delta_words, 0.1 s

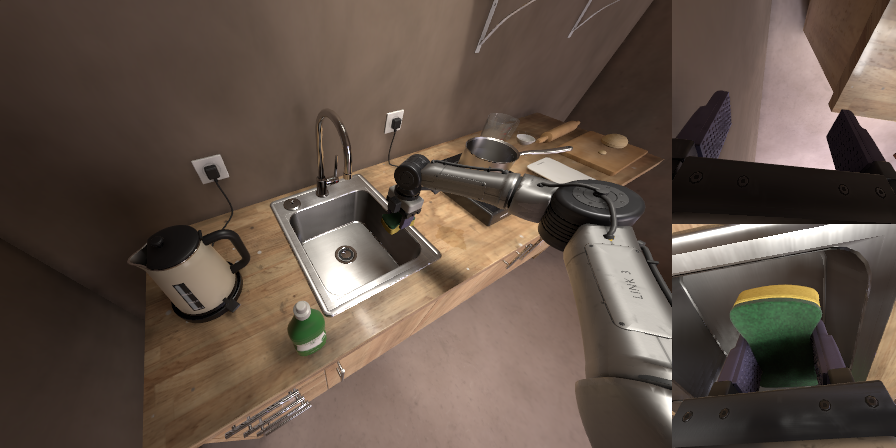R 199 524 499, 0 100 0, 49 0 -87, 47. L -562 392 -11, 0 100 0, 88 0 47, 94. Base. Camera 1523, 0 74 67, 100 0 0

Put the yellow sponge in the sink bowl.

R left 43 down 19 near 18 tipaway 0 close 2 L right 0 B500500500
